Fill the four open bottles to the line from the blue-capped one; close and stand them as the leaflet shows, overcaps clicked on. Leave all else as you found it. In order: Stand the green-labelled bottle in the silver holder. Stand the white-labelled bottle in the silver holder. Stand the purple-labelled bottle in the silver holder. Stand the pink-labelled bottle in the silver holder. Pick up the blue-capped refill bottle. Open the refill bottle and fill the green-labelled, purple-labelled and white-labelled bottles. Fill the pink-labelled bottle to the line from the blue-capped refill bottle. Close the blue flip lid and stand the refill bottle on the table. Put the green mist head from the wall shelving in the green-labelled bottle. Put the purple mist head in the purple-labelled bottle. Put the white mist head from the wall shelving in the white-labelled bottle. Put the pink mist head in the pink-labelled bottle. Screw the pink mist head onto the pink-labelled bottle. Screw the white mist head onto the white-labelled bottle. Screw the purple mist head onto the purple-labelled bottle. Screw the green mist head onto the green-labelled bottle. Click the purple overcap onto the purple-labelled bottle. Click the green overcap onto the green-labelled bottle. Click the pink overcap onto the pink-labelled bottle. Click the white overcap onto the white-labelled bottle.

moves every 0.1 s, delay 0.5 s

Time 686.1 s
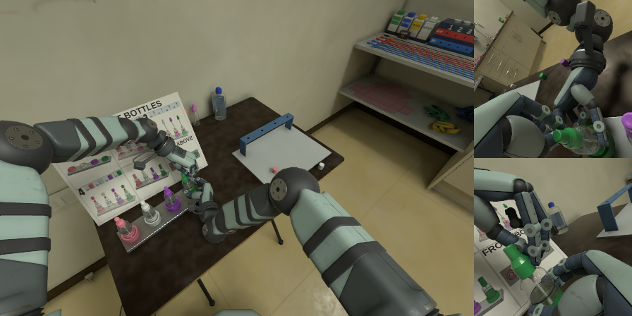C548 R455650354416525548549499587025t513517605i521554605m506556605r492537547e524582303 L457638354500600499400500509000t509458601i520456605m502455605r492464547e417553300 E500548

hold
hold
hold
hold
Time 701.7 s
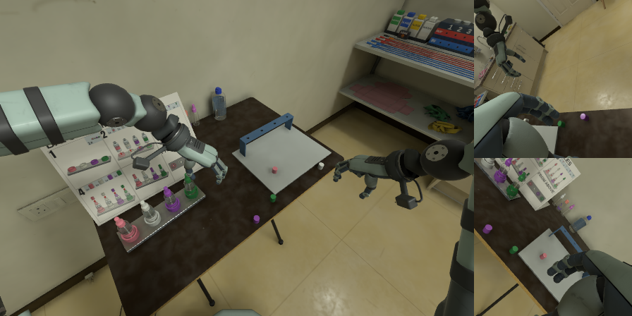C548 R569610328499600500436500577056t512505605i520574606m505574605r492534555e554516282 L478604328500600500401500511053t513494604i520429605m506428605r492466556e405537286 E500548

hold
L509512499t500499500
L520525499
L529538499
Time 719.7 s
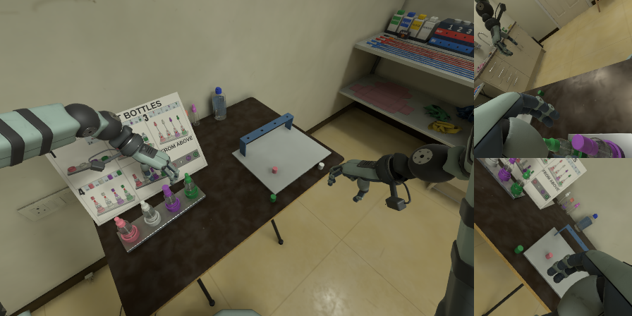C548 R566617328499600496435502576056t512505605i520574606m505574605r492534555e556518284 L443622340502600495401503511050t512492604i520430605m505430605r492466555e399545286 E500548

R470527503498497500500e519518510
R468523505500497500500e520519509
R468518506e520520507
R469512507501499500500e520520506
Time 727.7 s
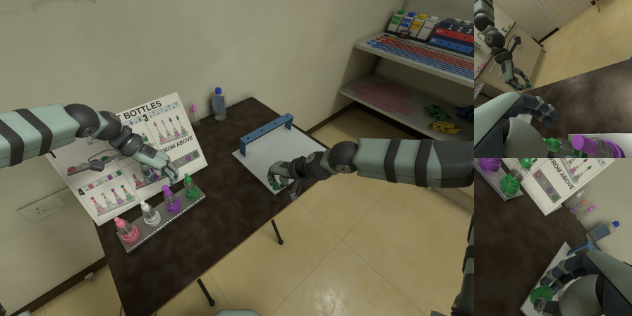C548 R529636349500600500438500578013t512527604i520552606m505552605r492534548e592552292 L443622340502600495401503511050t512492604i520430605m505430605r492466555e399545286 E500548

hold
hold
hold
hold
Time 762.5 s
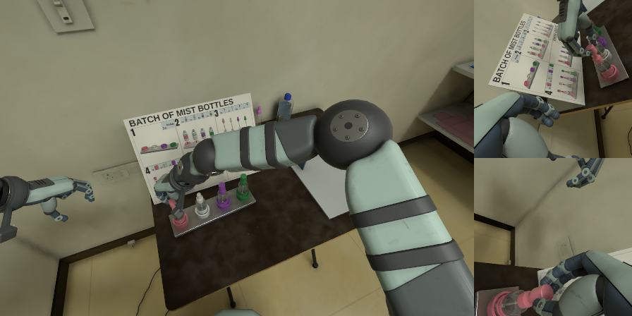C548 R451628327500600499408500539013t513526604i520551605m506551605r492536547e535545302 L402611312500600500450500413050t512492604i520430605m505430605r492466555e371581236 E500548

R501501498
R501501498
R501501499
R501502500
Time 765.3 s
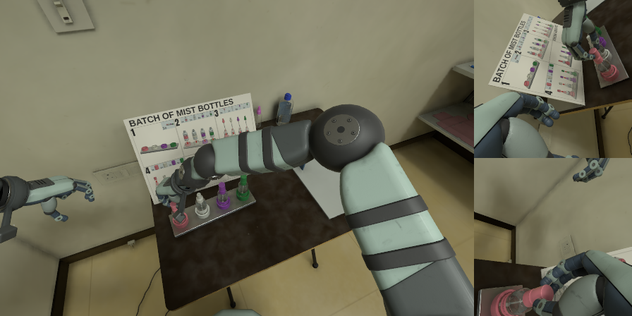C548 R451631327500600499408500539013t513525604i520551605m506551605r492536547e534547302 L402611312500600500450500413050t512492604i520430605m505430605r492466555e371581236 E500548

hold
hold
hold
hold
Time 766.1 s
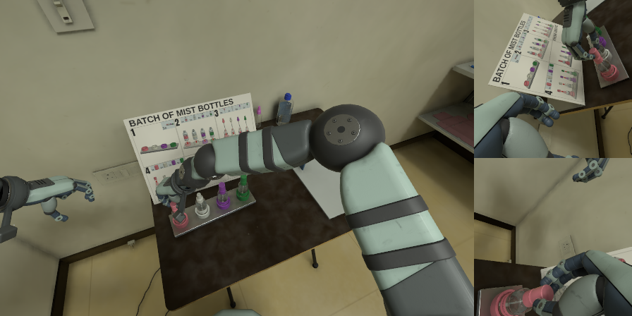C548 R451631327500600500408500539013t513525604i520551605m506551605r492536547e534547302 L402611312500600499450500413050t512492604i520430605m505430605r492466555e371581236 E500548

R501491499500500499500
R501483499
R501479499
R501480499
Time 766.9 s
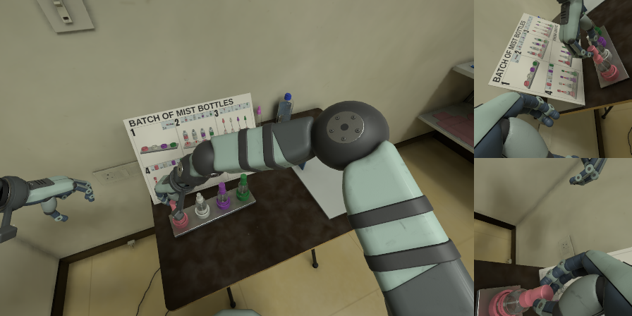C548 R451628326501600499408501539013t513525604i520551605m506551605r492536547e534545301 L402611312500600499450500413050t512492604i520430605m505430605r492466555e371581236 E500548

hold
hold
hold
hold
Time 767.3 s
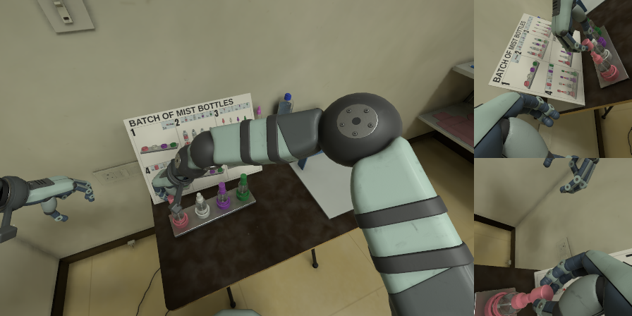C548 R451623327501600499408501539013t513525604i520551605m506551605r492536547e535542300 L402611312500600500450500413050t512492604i520430605m505430605r492466555e371581236 E500548

hold
hold
hold
hold
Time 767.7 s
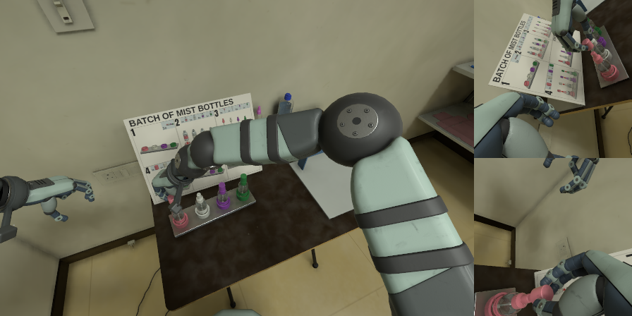C548 R451622326501600499408501539013t513525604i520551605m506551605r492536547e535542300 L402611312500600500450500413050t512492604i520430605m505430605r492466555e371581236 E500548

hold
hold
hold
hold
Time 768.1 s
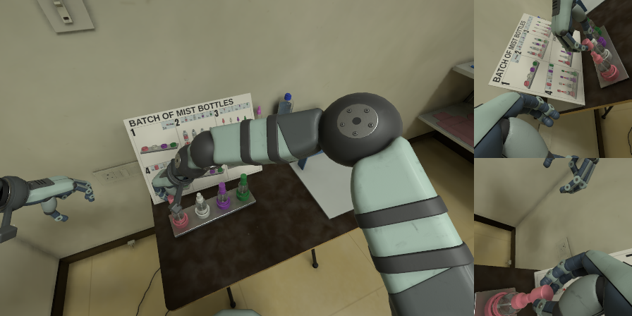C548 R451622326501600499408501539013t513525604i520551605m506551605r492536547e535542300 L402611312500600500450500413050t512492604i520430605m505430605r492466555e371581236 E500548

hold
R501501499
R501503499500500501500
R501504499500500502500
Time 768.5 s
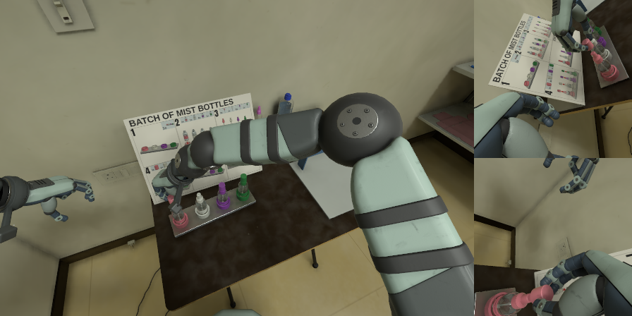C548 R451622326501600499408501539013t513525604i520551605m506551605r492536547e535542300 L402611312500600500450500413050t512492604i520430605m505430605r492466555e371581236 E500548

R501505499500500502500
R501505498t502517494i498493498m499494498
R501505498
R501505499
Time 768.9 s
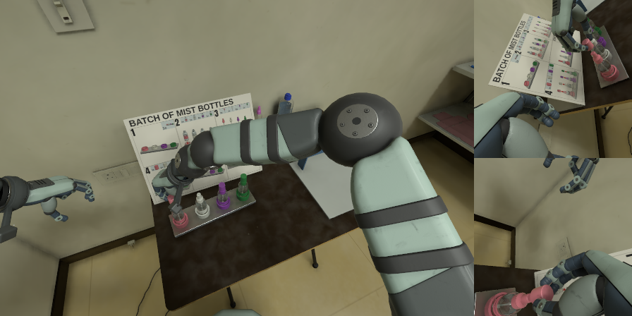C548 R451623327501600499408501539013t513525604i520551605m506551605r492536547e535542300 L402611312500600500450500413050t512492604i520430605m505430605r492466555e371581236 E500548

R501505499
R501505499t502515495i499490497m500493497
R501504499
R501504499
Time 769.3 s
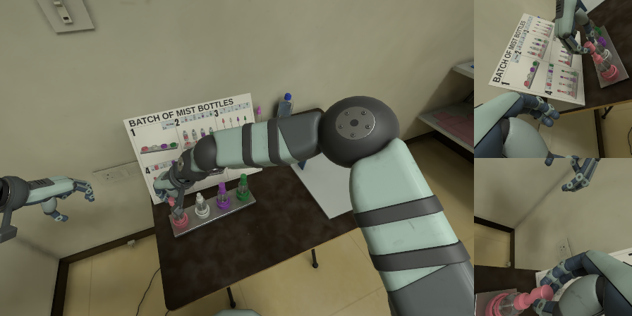C548 R451625326499600498408499539013t513526604i520551605m506551605r492536547e536543301 L402611312500600500450500413050t512492604i520430605m505430605r492466555e371581236 E500548

R501504499
R501503499
R501502499
R501502499
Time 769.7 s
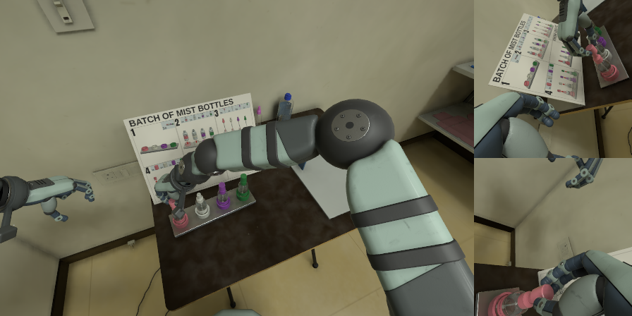C548 R451628326499600498408499539012t513527604i520552606m505551605r492536547e535545302 L402611312500600500450500413050t512492604i520430605m505430605r492466555e371581236 E500548

R501502499
R501501499
R501501499
R501501499
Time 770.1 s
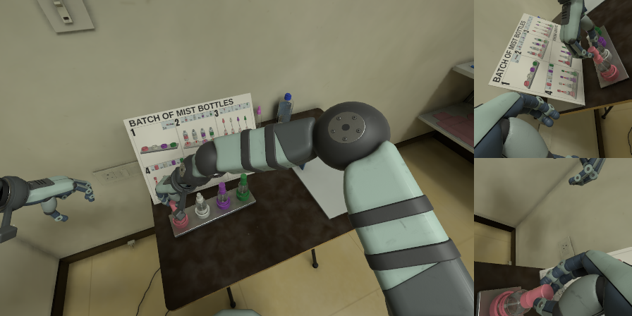C548 R451629326499600498408499539012t513527604i520552606m505551605r492536547e535546302 L402611312500600500450500413050t512492604i520430605m505430605r492466555e371581236 E500548

R501502499
R501502499
R501502499
R501503499
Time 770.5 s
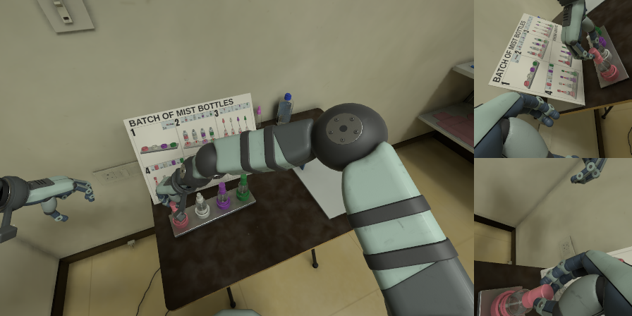C548 R451630326499600498408499539012t513527604i520552606m505551605r492536547e535547302 L402611312500600500450500413050t512492604i520430605m505430605r492466555e371581236 E500548

R501504499
R502505499
R502505499
R501504499
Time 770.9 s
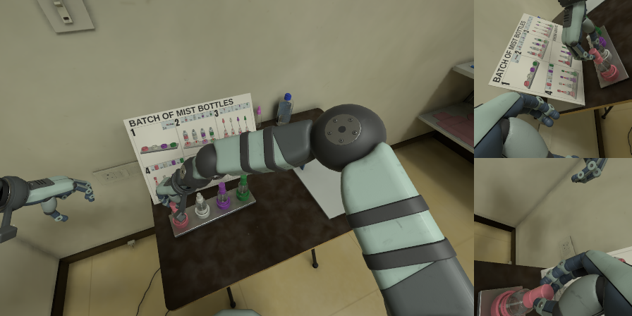C548 R451631327498600499408499539012t513526604i520552606m505551605r492536547e534547303 L402611312500600500450500413050t512492604i520430605m505430605r492466555e371581236 E500548

R502505498
R502505498t501515495
R501499499
hold
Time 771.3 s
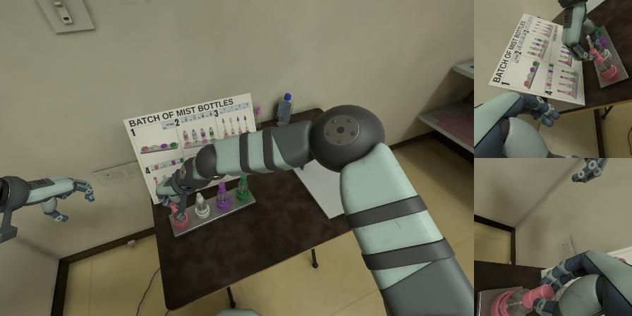C548 R451632327498600499408499539012t513526604i520551605m505551605r492536547e534548303 L402611312500600500450500413050t512492604i520430605m505430605r492466555e371581236 E500548

hold
hold
R502500498
hold
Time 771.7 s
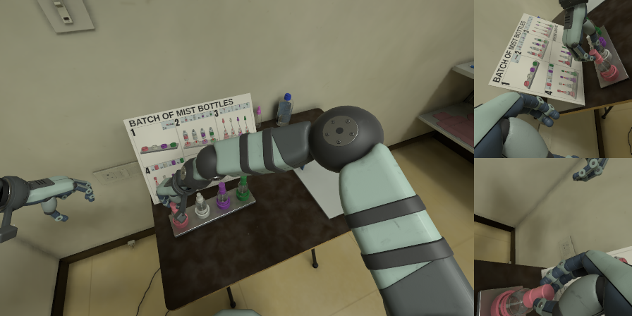C548 R451632327498600499408499539012t513526604i520551605m505551605r492536547e534548303 L402611312500600500450500413050t512492604i520430605m505430605r492466555e371581236 E500548

hold
hold
hold
hold
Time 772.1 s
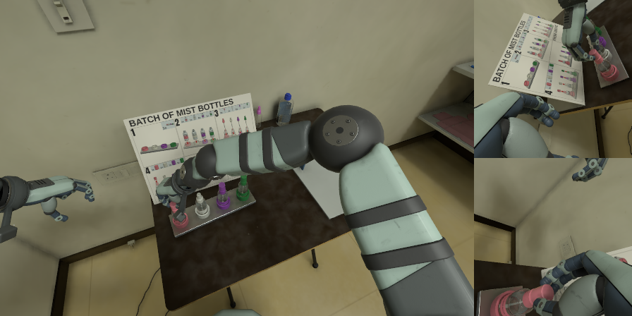C548 R451632327499600499408499539012t513526604i520551605m505551605r492536547e534548303 L402611312500600499450500413050t512492604i520430605m505430605r492466555e371581236 E500548

hold
hold
hold
hold
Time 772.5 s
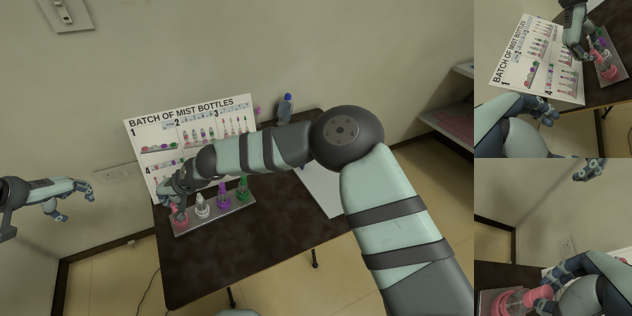C548 R451632327498600499408499539012t513526604i520551605m505551605r492536547e534548303 L402611312500600500450500413050t512492604i520430605m505430605r492466555e371581236 E500548

hold
hold
hold
hold
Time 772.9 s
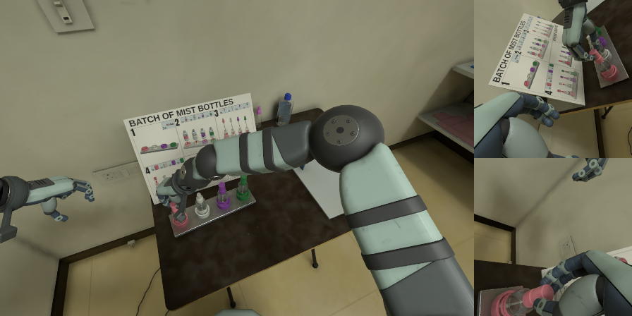C548 R451632327498600499408499539012t513526604i520551605m505551605r492536547e534548303 L402611312500600500450500413050t512492604i520430605m505430605r492466555e371581236 E500548

hold
hold
hold
hold
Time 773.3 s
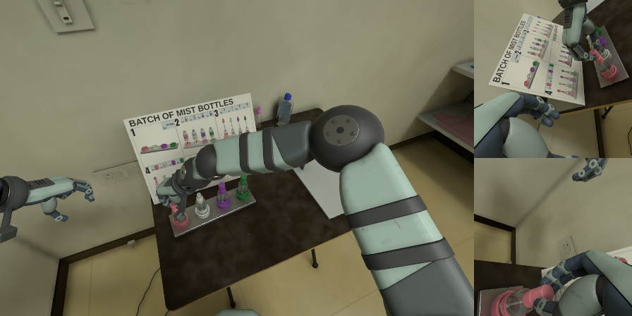C548 R451632327498600499408499539012t513526604i520551605m505551605r492536547e534548303 L402611312500600500450500413050t512492604i520430605m505430605r492466555e371581236 E500548

hold
hold
hold
hold
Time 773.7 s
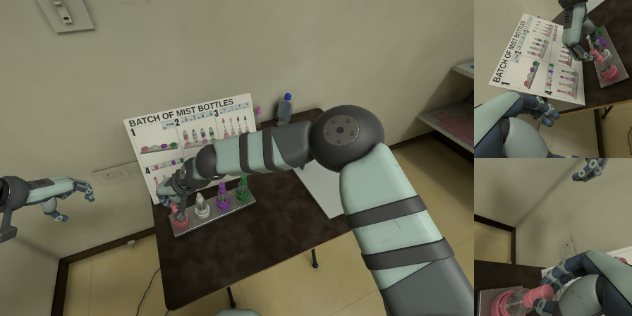C548 R451632327498600499408499539012t513526604i520551605m505551605r492536547e534548303 L402611312500600500450500413050t512492604i520430605m505430605r492466555e371581236 E500548

hold
hold
hold
hold
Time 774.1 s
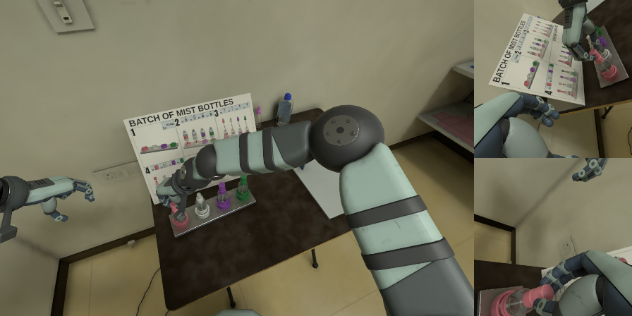C548 R451632327498600499408499539012t513526604i520551605m505551605r492536547e534548303 L402611312500600500450500413050t512492604i520430605m505430605r492466555e371581236 E500548

hold
hold
hold
hold
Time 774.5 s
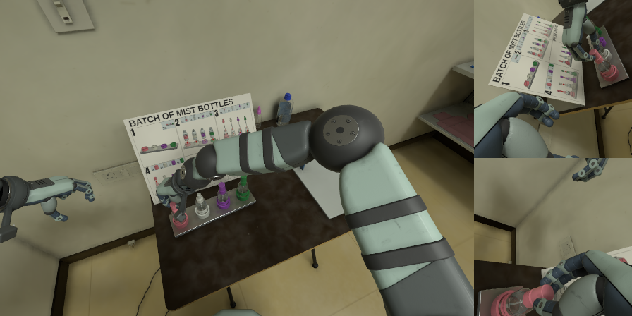C548 R451632327498600499408499539012t513526604i520551605m505551605r492536547e534548303 L402611312500600500450500413050t512492604i520430605m505430605r492466555e371581236 E500548

hold
hold
Rt500514495
hold
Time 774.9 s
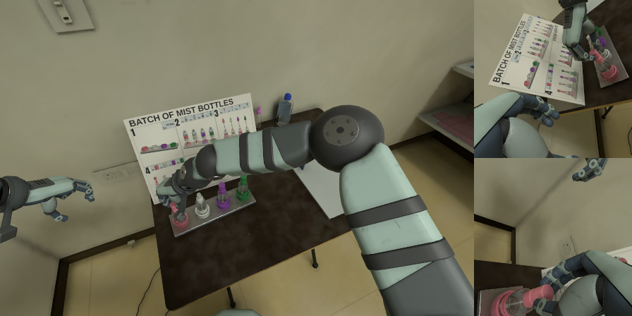C548 R451632327498600499408499539012t513526604i520551605m505551605r492536547e534548303 L402611312500600500450500413050t512492604i520430605m505430605r492466555e371581236 E500548

hold
hold
hold
hold
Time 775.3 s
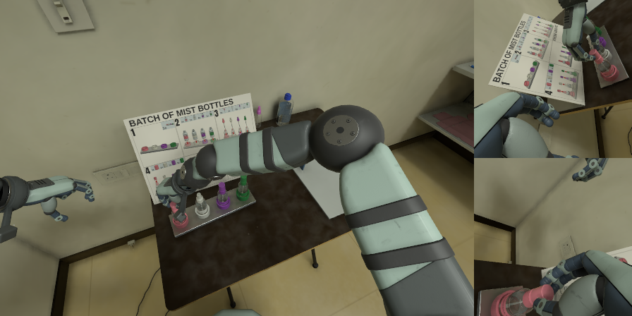C548 R451632327498600499408499539012t513526604i520551605m505551605r492536547e534548303 L402611312500600500450500413050t512492604i520430605m505430605r492466555e371581236 E500548

hold
hold
Rt502515496i498490497
hold
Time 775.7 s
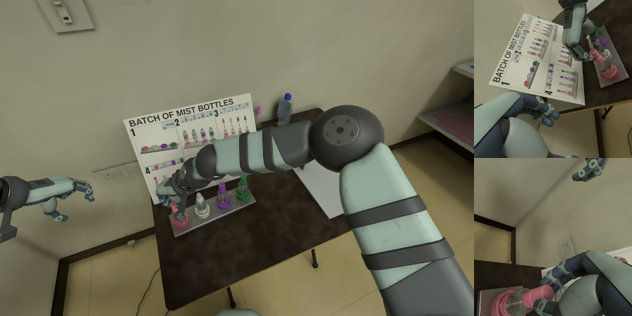C548 R451632327498600499408499539013t512526604i520551605m505551605r492536547e534548303 L402611312500600500450500413050t512492604i520430605m505430605r492466555e371581236 E500548

hold
hold
hold
hold
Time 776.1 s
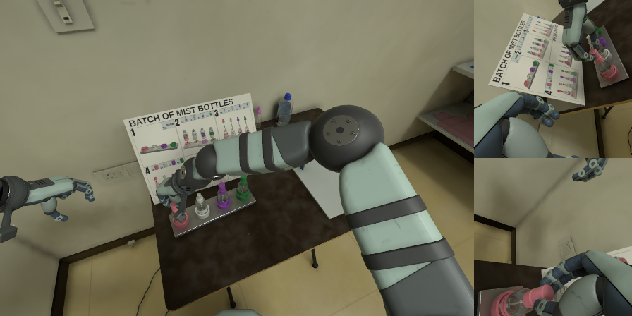C548 R451632327498600499408499539013t512526604i520551605m505551605r492536547e534548303 L402611312500600500450500413050t512492604i520430605m505430605r492466555e371581236 E500548

hold
hold
hold
hold
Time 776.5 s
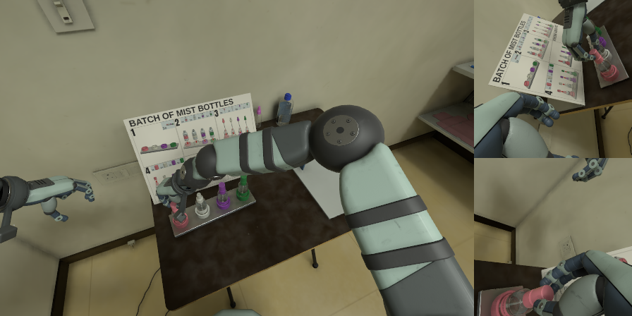C548 R451632327498600499408499539013t512526604i520551606m505551605r492536547e534548303 L402611312500600500450500413050t512492604i520430605m505430605r492466555e371581236 E500548

Rt502512496i498493497m500495498
R502500498t501505499i499497499m500498499
Rt500499500i501500500m500501500
Ri500501500
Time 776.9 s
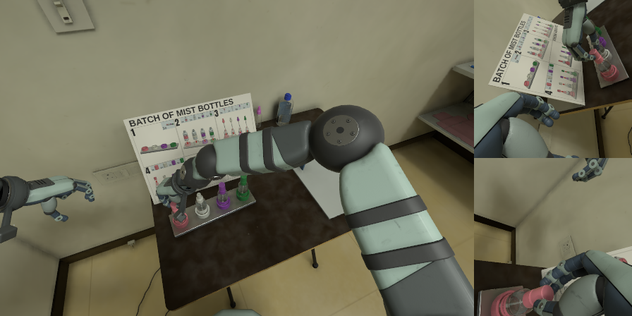C548 R451632327498600499408499539013t512526604i520551606m505551605r492536547e534548303 L402611312500600500450500413050t512492604i520430605m505430605r492466555e371581236 E500548

Ri500501500m500501500
Rt500499500i500501500m500501500
Rt500498500i500503500m500503500
Rt500493500i500508500m500507500r500499502
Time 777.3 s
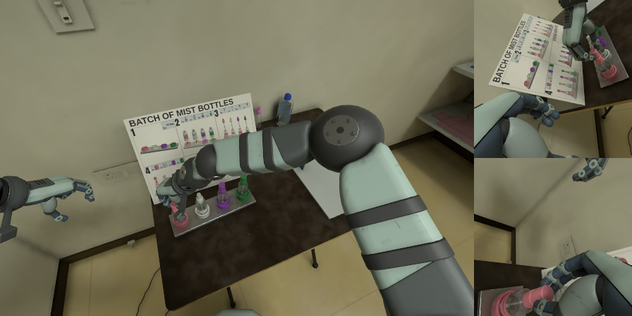C548 R451632326499600499408499539013t512525604i519551605m505551605r492536547e534547303 L402611312500600500450500413050t512492604i520430605m505430605r492466555e371581236 E500548

Rt501491500i500510500m500510500r500499504
Rt501490500i500511500m500511500r500499504
Rt501490500i500510500m500511500r500499505
Rt500492500i500508500m500509500r500499504
